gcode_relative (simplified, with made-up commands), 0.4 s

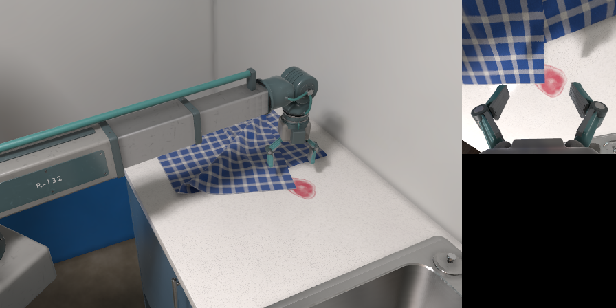R 709 -401 974, 0 0 -100, 60 -80 0, 96. Base. Camera -268 -745 1726, 72 38 -58, 47 -88 1

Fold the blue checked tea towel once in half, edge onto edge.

G91 G1 X-6.4 Y-3.2 Z-23.1 A1.1 B0.6 C1.2 S56.0
